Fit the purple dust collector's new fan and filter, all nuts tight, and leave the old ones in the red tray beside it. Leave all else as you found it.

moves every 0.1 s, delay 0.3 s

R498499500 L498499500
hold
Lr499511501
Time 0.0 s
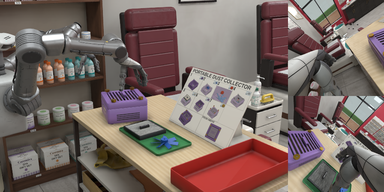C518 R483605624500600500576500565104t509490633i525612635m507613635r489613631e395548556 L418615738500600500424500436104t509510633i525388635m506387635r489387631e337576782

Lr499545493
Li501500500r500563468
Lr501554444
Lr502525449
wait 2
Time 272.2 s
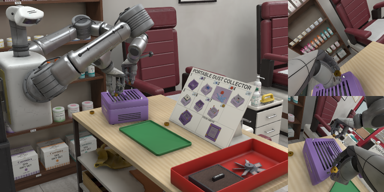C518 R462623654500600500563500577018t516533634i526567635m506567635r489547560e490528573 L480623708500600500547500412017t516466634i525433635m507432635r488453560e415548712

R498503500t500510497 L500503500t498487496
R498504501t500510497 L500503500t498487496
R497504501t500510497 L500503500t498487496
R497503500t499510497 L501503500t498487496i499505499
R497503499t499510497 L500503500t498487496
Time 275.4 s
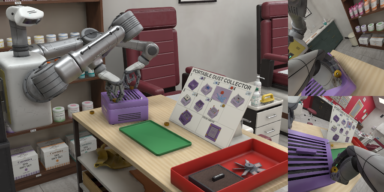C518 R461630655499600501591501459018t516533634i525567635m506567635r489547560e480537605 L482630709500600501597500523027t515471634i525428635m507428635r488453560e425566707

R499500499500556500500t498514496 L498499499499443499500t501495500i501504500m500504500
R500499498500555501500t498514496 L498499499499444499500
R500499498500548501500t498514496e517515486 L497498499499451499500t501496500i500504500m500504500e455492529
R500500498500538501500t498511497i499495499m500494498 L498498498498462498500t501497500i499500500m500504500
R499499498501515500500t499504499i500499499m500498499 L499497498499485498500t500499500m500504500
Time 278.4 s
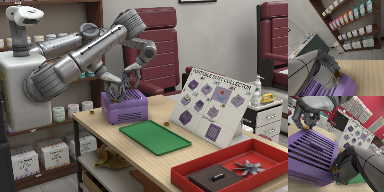C518 R461630655499600501600501499018t516533634i526567635m506566634r489544566e483535599 L482630709500600500598500481023t515469634i526429635m507430635r490455561e425560706

R500499499500557500500t501513496 L498500499499442500500r500500505
R500499499500556500500t500512496r500501498 L498499498499442499500t500498500i499501500m500501500
R500499499500556500500t500512496e512520497 L498498498498442499500t501496500i499505500m500505500
R500499498500556500500t500512497r500502499 L498497498498443499500
R501499498500549501500t500512497 L498497498498450499500t501496500i500505500m500505500
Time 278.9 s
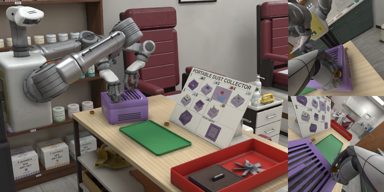C518 R461630655500600501549501413018t516534634i526568635m507567635r489545562e480545609 L482631710500600502566499575030t515473634i526426635m507426635r490457569e419569716

R501498498500538501500t500509498i499495499m500497499 L499497498498461499500t500497500i500499500m500505500
R500498498500515501500t500503499i500499500m500499500r500499500 L499498498498483499500t500497500m500499500
R500499498501491500500t500500499i500501500m500501500 L499498498498507499500t500497499i500503499m500502499
R500499498501468500500e488493513 L500499499499531500500t500492498i500506499m500504498r500500497
R500499498500452500500t500500499i500501500m500502500 L500499498500548500500t501489496i499508498m500507497
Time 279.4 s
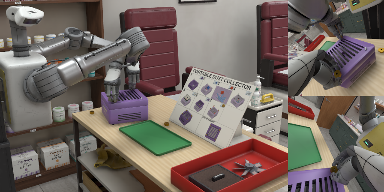C518 R461630656500600500461500408018t516533634i526568635m507567634r489547560e488553605 L481630709500600502481498598021t515468634i525431636m507431636r490456571e396565733

R500499498500445500500i500501500m500502500 L500499498500555501500t501489496i499507498m500507497r500500497
R499498498500443499500t500498500i500503500m500504500e485481508 L500499498500557501500t500489497r500500497
R499498498500443499500t500498500m500503500 L500498497501557501500t500490497r500500497
R499498499500442499500m500502500 L499498497502557501500t500490497r500500497
R500499499500443499500m500501500r500499503 L499499498502557501500t500490497r499500497
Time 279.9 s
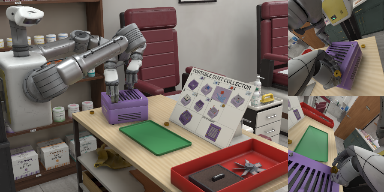C518 R461630655499600500519501402022t515531633i526570635m507569635r489546560e483548609 L481630710502600500538500593018t516466633i526432635m507432635r490456568e411570723

R500499499500443499500t500499500i500501500m500501500r500499506e504481481 L499498498502557501500t500489497r499499497
R499498499501443500500t500498501r500499506 L499498498502557501500t500489497r500499497e508474482
R499498499501443500500t500499501i500499500m500499500r500499508 L499498499502556501500t500489497
R499498499501443499500t500503501i500496501m500496501r500499506 L499498499502556500500t500489497i499505499r500499498
R499499499501444499500i500496500e523496455 L499498499501555500500t500488497
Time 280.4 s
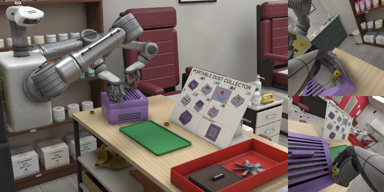C518 R461631655500600500595500467027t515530633i526573635m507572635r489545563e480538605 L482631709501600499599499513018t516467633i526433635m507432635r489456563e425565708

R499499499500451500500t501505500i500495500m500496500 L499498499501549500500t500488497r500498499
R499499499500460500500t501505500i499495500m500495500 L499498500501539501500t500488497
R500499499501476500500m500499500 L499498500500522500500t500488497
Rt500504499i499498499m500497499r500500499 L499498500500507500500t500488497
Rt501510497i499496498m500495497r500500497 L499498500500501500500t500488497
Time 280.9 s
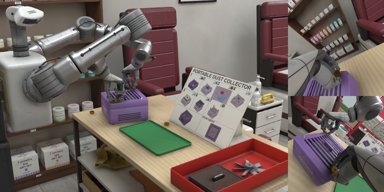C518 R461630655500600499579500562021t515532634i526569635m507569636r489544571e489533585 L481631709501600500564500423018t516467634i525433635m507432635r489454560e420549707

Rt501512496i499495498m500494497 Lt500488496
R499499500t501510497i499496499m500496498r500500497 Lt500488496
Rt500509498r500500497 Lt500488496
Rt500509498r500500497 Lt500488497
Rt500509498r500500497 Lt500488497m499505498
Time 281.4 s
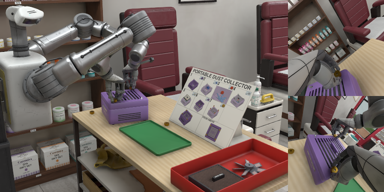C518 R461630655500600500564500577018t516533634i526567635m506567635r489544569e492534578 L481630709500600500547500412018t516467634i525433635m507433635r489453560e418546708

Rt500509497r500501497 Lt500488497
R499499500t500509497r500501497 Lt500488496
Rt500509498r500501497 Lt500488497
Rt500509498r500501497 Lt500488497
Rt500509498i500497499 Lt500489497
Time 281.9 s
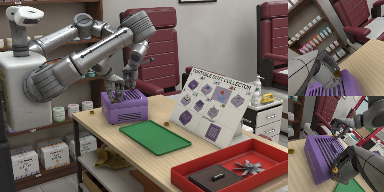C518 R461630655500600500564500577018t516533634i525567635m506567635r489544565e492534578 L482630709500600500548500412018t516467634i525433635m506432635r489453560e418546708

R499499500500504500500t500510497r500501499 L498498500500496500500t500494498i500503499m500503499
R499499500500511500500t500510497r500501499 L498498500500488500500t500500499i500501500m500501500
R498499501500525500500t500510497e489498525 L498498500500474500500t500501500i500499500m500499500
R498499501500542500500t500512497i499496499m500495499 L499499500500458500500
R499499501500553500500t500513496i499495498m500495498 L499500500500448500500t500501500i500498500m500499499e519531490
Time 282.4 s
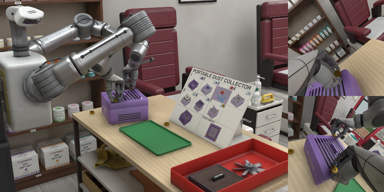C518 R461630655500600500566500575018t516533634i526567635m506567635r489546561e492534579 L481630709500600500549500413018t516467634i526433635m506432635r489453560e418546708

R499499501499556499500t500513496m500494498 L499500500500444500500m500498500
R499499500499557499500t500513496e481511540 L499500500500443500500t500503500i500497500m500497500
R499499500499557499500t500514496 L498501500499444499500t500502500
R499499500499557500500t500513496 L498500499499444499500i500497500m500498500r500501503
R499499500500557500500t500513496 L498500499500444500500i500498500m500498500r500501505
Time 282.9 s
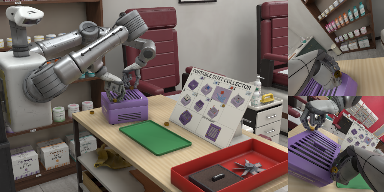C518 R461630655499600501599501510018t516533634i526566635m507567635r489546560e484535597 L482630709500600500596500472023t515469634i526431635m506430635r489453560e425558705

R499499500500557500500t500513496e500520513 L499500499500443500500i500498500r500501506
R499499499499557500500t499512496e497509509 L498500499499443499500t500501501r500501506
R499499499500557500500t499512496 L497499500499443499500t500498501i500504500m501503501r500502506
R499498499500557500500t499512496e512515494 L497499499499443499500t500497501e454496537
R500498498500553501500t499511497i499493498 L499498498499447499500t501495500i500505500m500504500
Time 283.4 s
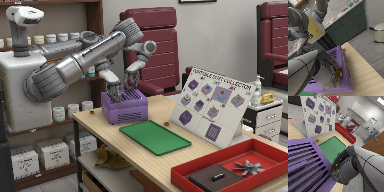C518 R461630655500600501558501419017t516534634i526567635m507568635r489546560e480544609 L482630709500600501573499569028t515471633i526427635m506427635r489454565e420570714

R500499498500545501500t499511497 L499498498498454498500t501495500i500505500m500506500
R499498498500527501500t500506498i499497499m500497498 L498498498498473498500t500499500i500501500m500501500
R499498498501503501500t500501500i500501500m500501500 L498498499499497498500t500495499i499503499m500502499
R499498499501478500500t500500499i500502500 L499499499500521499500t501489497i499505498m500504498r500500497
R499498499501458500500m500502500e483490517 L499500498500541500500t501490497
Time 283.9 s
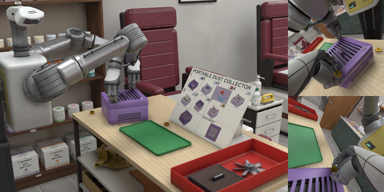C518 R461631656500600500466500406017t516534634i527567635m507567635r489546560e485550606 L482630709499600501484499599020t516468634i526431636m507431635r489456571e398566732

R500498498500447500500t500500499i500501500m500502500 L499499498500553500500t500491497i499506498m500505498r500500497
R500499498500443499500t500499500i500501500 L500499498501557500500t500491497r500500497
R500499498500442499500t499496500i500504500m500504500 L499499498501557501500t500489496i499506498m500506497r500500497
R499498498500442499500i500503500m500503500e490480499 L499499498501557501500t500489496i499507498r500500497
R499498499500442499500t500498500m500503500r500500501 L499498498502558501500t500488497r500499497
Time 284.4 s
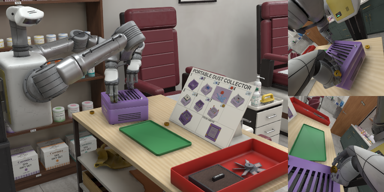C518 R461630656499600501508501400021t516533633i527570635m507570635r489546560e482546609 L481630710501600499528500596018t516465634i526432635m507432635r489456568e408569725

R499498499500443499500t500499501i499500500r500498505 L498498498502557500500t500489497r500499497
R499498499500443499500t500499501i499500500r500497507 L498498498502557500500t500488497r500499497e512476480
R499499499501442499500r500497507 L499498499502558501500t500487496
R499499499501442499500t500502500i500497500m500496500r500499507e516488465 L498498499502557501500t500487497i499505499r500499498
R499499499501443499500t501505500i500496500m500495500 L499498500501556500500t500487497
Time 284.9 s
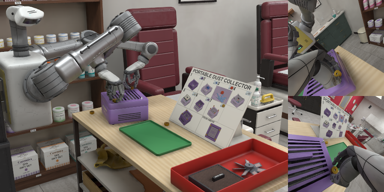C518 R461630655499600500590501457028t515529633i527573635m507574635r489546561e478536606 L481631709501600499597499524017t516466634i526433635m507433634r489455563e424567709

R499499499500447499500i500496500m500495500 L498498500501552500500t500487497r499499499
R499499499500454499500i500495500m500495500 L498498500501545500500t500487496
R500499499501472500500t500499500i500496500m501500500 L499498500501527500500t500493498i499502499m500502499
R500499499501496500500t500501500i499500500m500499500 L499498500500502500500t500499500i500500499m500499500r501500500
R499500500501521500500t501507498i499499499m500497498r500500499e492499519 L499498501500478500500t500501500i500499500
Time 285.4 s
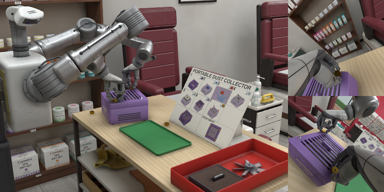C518 R461630655500600499583501555022t515532634i526570635m507570635r489543571e487531588 L481630709500600500570500429017t516466634i526433635m507433634r489454560e421550707

R499500501500541500500t501513497i499496499m499494498r500500497 L498498501500458500500
R499499501500553500500t501515496i499494498m500493497 L498499500500447500500t500500499i500499500m500499499
R499499501500557500500t501514496r500500497e478508545 L499500500500443499500t500500499i500499500m500499500
R499500500499557499500t501514496i499495498m500493497r500500497 L499501500500443500500t500503499i500496500m500496500
R499499500499557499500t501514496r500500497 L499500499499443500500m500496500
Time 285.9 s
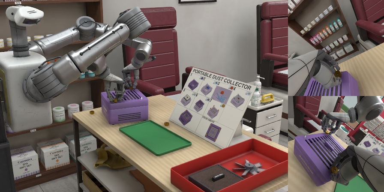C518 R461630655499600500587500549019t516532634i525567635m507568635r489543570e486531589 L481630709500600500576500435021t515469635i526431635m507432635r490454560e422551706

R499499500499557500500t501514496r500500497 L499500498499443499500t500502500m500497500
R499499499499557500500t501514496r500501497e497521519 L498500499500443499500t500501500r500502505e489521518
R499499499499557500500t501513496m499492497r500501497 L498499499499443500500t500501501i500499500m500500501r500503507
R499499499500556500500t501513496r500501497 L498499499499443500500r500502508
R499499499500556500500t500513496 L498499499499442499500t500497500i499503500m500502500r500501507
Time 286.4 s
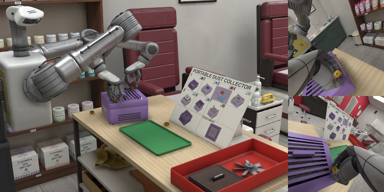C518 R461630655500600501586501450018t516533634i525567635m507568635r489543565e479538607 L482630709501600501595499533028t515472634i526428635m507427634r490454560e425567708

R499499499500556501500t500513496m500492497r500501498e514519494 L498499499499442499500t501495500i499504500m500505500
R499499498500552501500t500513496 L498498498498447499500t501495500i500504500e453492532
R499499498500545500500t500512496i499493498r500502499 L498498498498454498500t501496500i500499500m500504500
R499499498500527500500t500506498i500497499m500496498r500501500 L498497498498472498500t501496500m500505500
R499498499501502501500t500501500i500501500m499500500r500499501 L498498498498496499500t500496499i500502500m500502500
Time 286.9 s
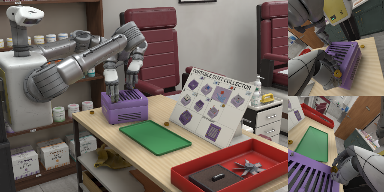C518 R461630656500600500499500400018t516534634i525568635m506568635r489545561e483548609 L482631710499600502519498598025t515470634i525429635m507429635r490457571e407569726

R499498499501478501500t500501500m500501500 L499499499499521499500t501490497i499506499m500504498r500500497
R499498499501458500500t500500499i499501500m500501500 L500499499500541500500t501490497
R499499498500446499500t500500499i500501500m500502500 L500499498500553500500t501490497i499504499m500505497r500500497
R499499498500442499500t500499500i500501500e483483511 L500499497501557500500t500490497i499505498m500507497r500500497
R500498499500442499500t499497501i500502500m500503500 L499498497501557500500t500489497i500506498r500500497
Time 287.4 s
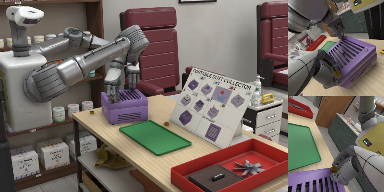C518 R461630656500600500470500405021t516532634i526569635m506569635r489545561e486550606 L481630710500600500490500600019t516467634i526431635m507432636r490457571e398567732

R500498499500442499500 L498498498502557501500t500489496r500500497
R499499499500442499500t500498500i500501500m500503500r500500501e496480492 L499498498502557501500t500488497r500500497
R499498499500441499500t500498500i500501500r500499505 L499498498502557501500t500488496i499504499r500499497
R499498499500442499500m500501500r500499506 L498498498502557501500t500488496r500499497
R500498499500442499500r500499506 L498498499502557501500t500488496
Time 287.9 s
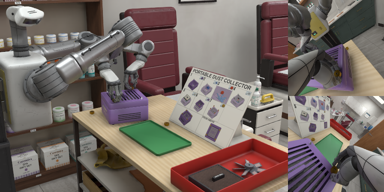C518 R461630656499600501565501424026t515530634i526572635m506572635r489545561e479541609 L481631710502600499579500561018t516466634i526432635m507432635r490457566e421570714

R500498499501442499500t501503500i500497500m501496500r500500506e517489464 L498497499502557500500t500487496r499499498e497468492
R499499499501442499500t501505500i500496500m500495500r500500504 L498497500501557500500t500487497
R499499499501446499500i500496500m500495500 L498497500501552500500t500487497r500498499
R499499500501453499500t501503500i500496500m500495500e522502457 L499497500501545500500t500487496r500498499
R500499500501467499500t500499500i500496500m500495500 L499498500501531500500t500487496
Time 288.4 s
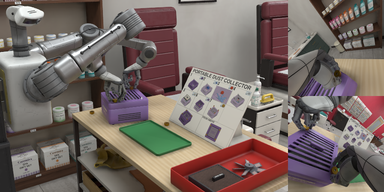C518 R461630656499600500598501518028t515529634i526572635m507573635r489543569e483533596 L482631709501600499592499462018t516467634i525432635m507432635r489456562e424557706

R500498500501484499500t500502499i500499499m500499499 L498498500500514500500t500487496
Rt501508498i499498499m500498498r500500498 Lt500487496
R498499500t501515496i499496498m500496497r500500497 Lt500487496
Rt501513497i499496499r500500497 Lt500487496
R499499500500504500500t501510497m500497499r500500497 L499497501501496500500t500493499i500502500m500503499
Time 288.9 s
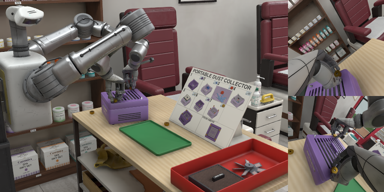C518 R461630655500600500564500577020t515531634i526568635m507567636r489544571e491532579 L481631709500600500548500412018t516467634i525432635m507433635r489453560e418546708

R499499500500511500500t501511497m500496499r500500497 L499497501501488500500t500501500i500501500m500501500
R499499500500525500500t500509498m500497499r500500497 L499497501500474499500i500499500m500499500
R499499501500542500500t500510497m500496498r500500497e482500540 L499498500500457499500
R499499501500552499500t501512497i499495499m500495498r500501497 L499499500500447500500t500500499i500498500m500499500
R498499501499556499500t501513496i499494498r500501497 L499500500500444500500t500501500i500498500m500499500
